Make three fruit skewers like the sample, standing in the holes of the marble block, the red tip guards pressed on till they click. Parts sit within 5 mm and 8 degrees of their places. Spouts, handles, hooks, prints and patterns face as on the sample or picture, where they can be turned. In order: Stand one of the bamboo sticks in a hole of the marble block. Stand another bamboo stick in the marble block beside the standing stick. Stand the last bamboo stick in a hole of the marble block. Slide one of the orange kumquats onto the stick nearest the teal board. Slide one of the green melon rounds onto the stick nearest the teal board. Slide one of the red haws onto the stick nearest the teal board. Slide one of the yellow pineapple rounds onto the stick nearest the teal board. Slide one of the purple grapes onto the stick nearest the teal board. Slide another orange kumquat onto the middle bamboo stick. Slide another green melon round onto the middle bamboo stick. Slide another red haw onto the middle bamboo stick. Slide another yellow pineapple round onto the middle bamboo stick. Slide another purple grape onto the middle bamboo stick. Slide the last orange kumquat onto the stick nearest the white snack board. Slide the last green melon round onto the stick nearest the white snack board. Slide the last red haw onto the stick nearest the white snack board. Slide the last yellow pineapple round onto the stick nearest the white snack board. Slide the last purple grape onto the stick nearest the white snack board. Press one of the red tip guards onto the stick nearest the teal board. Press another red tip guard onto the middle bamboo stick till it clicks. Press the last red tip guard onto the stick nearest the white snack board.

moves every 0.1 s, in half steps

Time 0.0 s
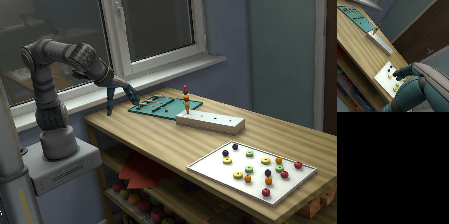C522 R450604528500600500574500567080t513490603i518589604m503590605e381563566

R502500501
B503503499
B510512496
B521523491
B531534487
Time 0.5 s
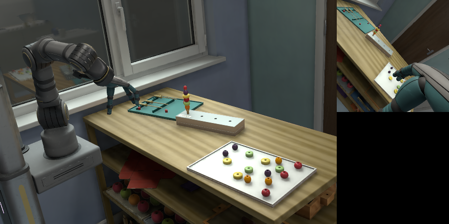C522 R450604534500600500575500566080t513490603i518589604m503590605e381563572

B539542484
B542547482
B543547481
B540543483
B534537486
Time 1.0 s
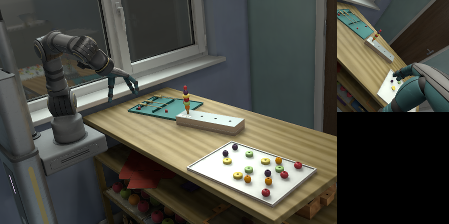C522 R447604560500600500579500562080t513490603i518589604m503590605e381563600

B525527489
B514516493
hold
hold
hold
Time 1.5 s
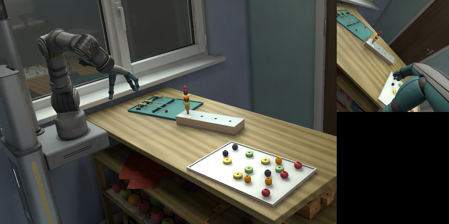C522 R447604565500600500580500560080t513490603i518589604m503590605e381563610

hold
hold
hold
hold
hold
Ri501500500
Rm501500500
Ri502500500m502500500
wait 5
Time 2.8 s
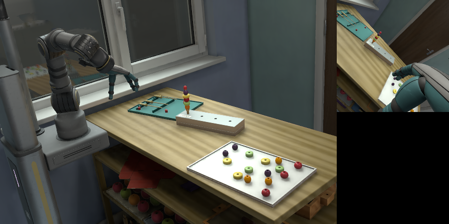C522 R447604566500600500580500560080t513490603i520589604m505590605e381563610

R507506516503498499500t500505501i500492501m500494500
R512512532507496499500t500511501i500486501m500489500
R524522559513492498500t500512501i500486501m500488500
R534528579518488496500t500513500i500489500m500488500
R546538597522484494500t500511500i500489500m500488500
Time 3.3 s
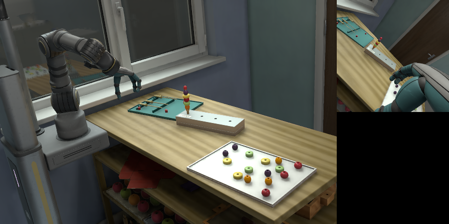C522 R450607574501600506577495563060t513502605i520574606m505577605e382563612

R554542608525484493500t500512500i500489500m500488500
R558546613525484496500t500512500i500490500m500488500
R562546615527484497500t500510500i500495500m500495500
R562546615527484497500t500503500i500496500m500495500
R562546615525484496500t500503500m500497500
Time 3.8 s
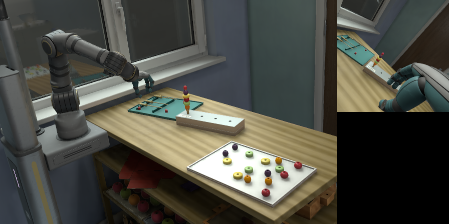C522 R463617600502596527568479570032t513517605i520561606m505563605e385563613

R559546616523486497500t500504499i500496499m500496499
R556548616521486500500t500501500i500500499m500498500e526514471
R552548619521488503500i500501500
R549548621520488502500t500499500
R543546623519490504500
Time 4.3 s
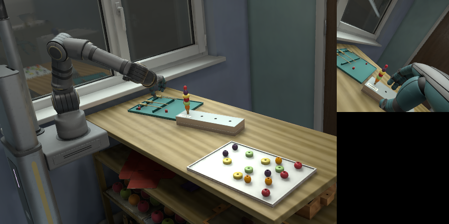C522 R473627624499591541562469572029t513518605i520560605m505560605e391566607

R538546625518490505500
R533546624517490507500
R528548626514490508500
R521548626512492511500
R514548630509492512500
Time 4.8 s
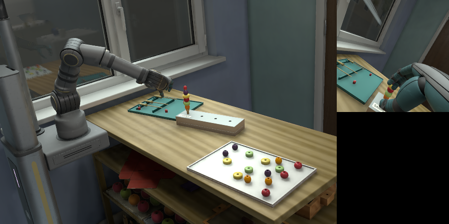C522 R480638654489585551558464573029t513518604i520561605m505560605e402572604

R507548630508494514500
R503546630507494516500
R497546631505494519500
R493546631504494521500
R488546631504494521500
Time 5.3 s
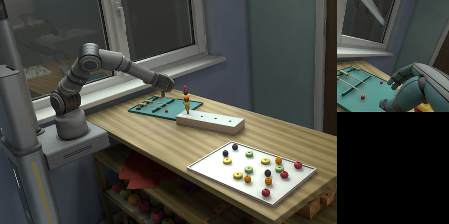C522 R479648682475580554559468575029t513518604i520561605m505560605e415579608

R485546629502496522500
R480544629501496523500
R480544629499496527500
R478544630498496529500
R478546630498498529500
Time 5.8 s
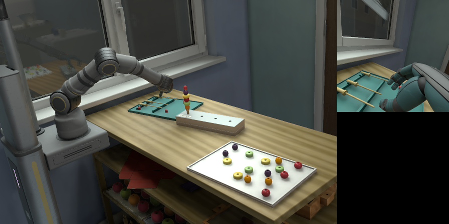C522 R474657710458574553561480577029t513518604i520561605m505560605e428587620

R476546629498498529500
R475546626497498530500
R474546619495496529500
R472544606494496527500
R474540582495498520500
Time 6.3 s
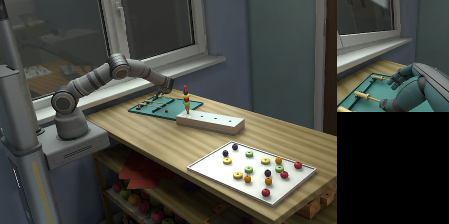C522 R468667735441564549561496579029t513518604i520561605m505560605e435599639

R477532558498500515500
R485520531500500509500
hold
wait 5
R501498498
hold
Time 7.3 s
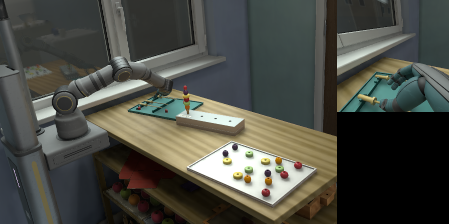C522 R465670741438562548561500579029t513518604i520561605m505560605e435604646

hold
R494504503
R486512508
R477520517
R472526521
R472526521
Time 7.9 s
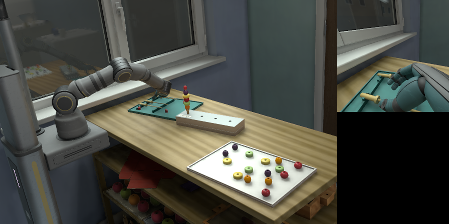C522 R462673743438562548561500579029t513518604i520561605m505560605e436605646

R477522517
R485512510
hold
hold
hold
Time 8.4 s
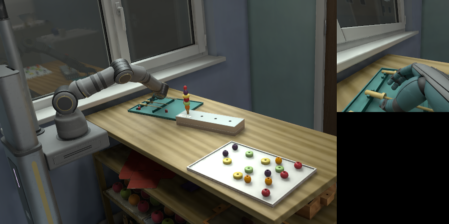C522 R459676745438562548561500579029t513518604i520561605m505560605e436606647

R483504514t500502500i500497500m500497500
R470512525t500505500i500495500m500495500
R469520526i500494500m500495500
R482524515t500504500i500494500m500495500
R494520506t500504500i500494500m500495500
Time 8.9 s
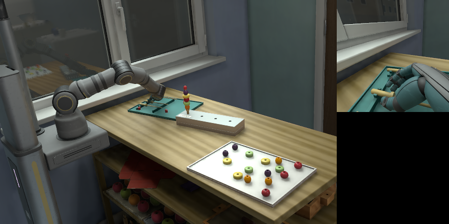C522 R454680749438562548561500579018t513523604i520554606m505554605e436608649

R497514501i500494500m500495500
Rt500504500i500494500m500495500
Rt500504500i500494500m500495500
Rt500504500i500494500m500494500
Rt500499500i500498499m500494499
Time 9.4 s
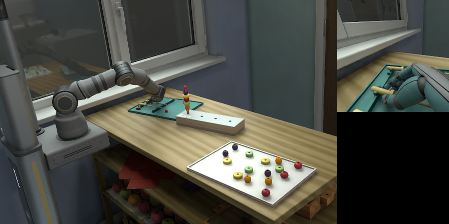C522 R454681749438562548561500579007t513527605i521547606m505547606e436610649

Rt500502500i499497499m500499499
Rt500506498i499496498m500499498
Rm500500499
Rt500507498m500498499
Rt500505499i499495499
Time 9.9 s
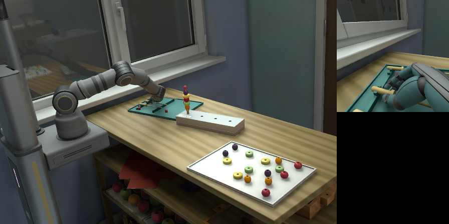C522 R454681749438562548561500579006t513528604i520547606m505547605e436610649

R500496500
R500482500
R502466497
R510448483
R521436466499500497500
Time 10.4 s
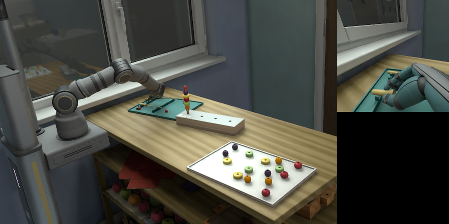C522 R455675748438562548561500579006t512527604i520545606m505546605e436606648

R535426446497496489500i499497499
R543420432494490478500t501505499
R549416417490486469500
R553414410488486464500m500499500
R555414407488484464500t502505499
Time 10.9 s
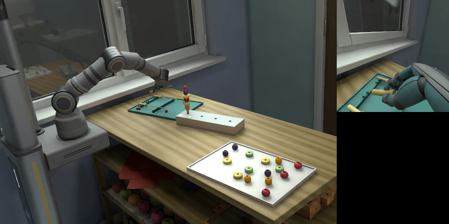C522 R465658732448575540555493583006t512528605i520545606m506547605e431591641

R556414408488484464500m500498499
R557414406488484464500
R558414409488484464500
R559416407488484464500
R563420409488484464500
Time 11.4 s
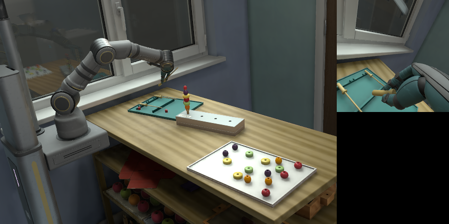C522 R477642714464589530543488589005t513528605i520545606m506546605e423580634

R565422408488484464500
R567424409488484464500
R568428408488484464500
R571430407488486464500
R574436406488486464500
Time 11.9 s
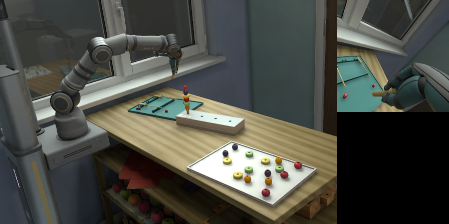C522 R493625692490598518527485595005t514528605i520545606m506546605e421578630

R578442406488486464500
R580456403488484464500
R582474404488484464500
R577512408488484464500
R568550416488486464500
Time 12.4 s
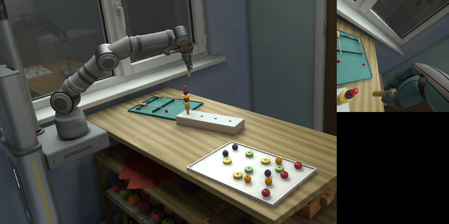C522 R511620671515598510512488598005t514528605i520545606m506546605e427585627

R549590438488486464500
R530616459488486464500
R511632481488484464500
R502636492488484464500
R497630498490486465500t500505498m500499500
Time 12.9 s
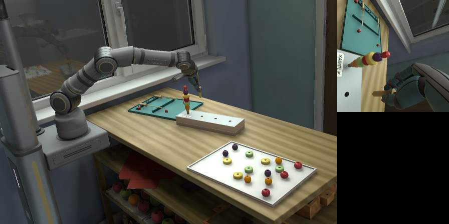C522 R517645664540591506499494600005t514528605i520545606m506546605e427586620

R495620502491488467500
R495596502491490475500
R497572501493492480500
R498540499
R499518502
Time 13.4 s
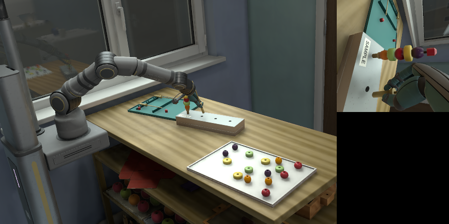C522 R517662664554584505492500600005t513528604i520545606m506547606e428590614

hold
hold
hold
R503500499502500508500
R503502499505500516500
R503506499507500525500
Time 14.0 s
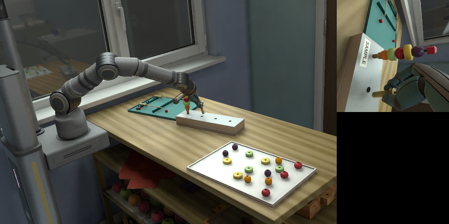C522 R517662664551586505492498600005t513528604i520545606m506547606e429591615

R503506502508500527500
R504506500508500527500
R503506502507500525500
R503508499505500516500
R500510500
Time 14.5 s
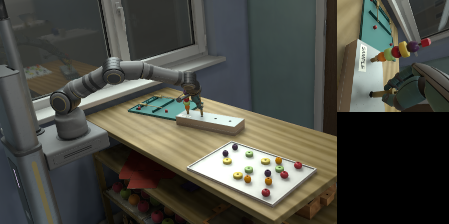C522 R517664664534594510493492599005t513528604i520545606m506547606e433597618

R500510500
R500510500
R500510500
R500512500
hold
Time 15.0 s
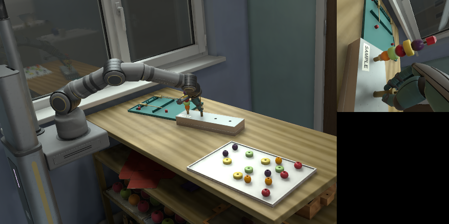C522 R517667664534594510493492599005t513528604i520545606m506547606e434599618

hold
Rt500504499m499497499
hold
hold
hold
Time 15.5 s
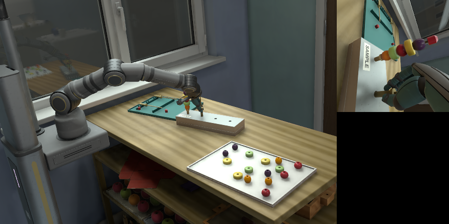C522 R517667664534594510493492599005t513528604i520545606m505546606e434599618

hold
R499500502
hold
hold
hold
R500510500
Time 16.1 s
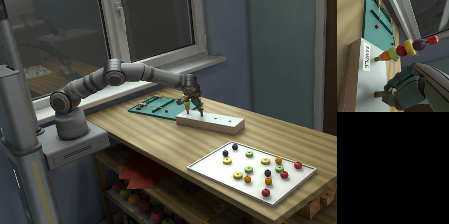C522 R517667664534594510493492599005t513528604i520545606m505546606e434599618

R500518500
R500526500
R500524500
R500518500
hold
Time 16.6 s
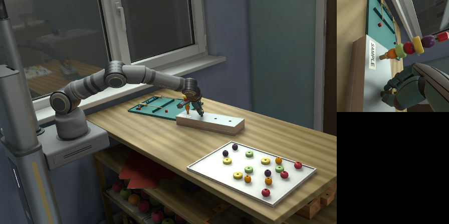C522 R517672664534594510493492599005t513528604i520545606m505546606e435601618

R500504500
hold
hold
R500498500t500502500i500499500m500499500
R500496500t500501500i500501500m500500501
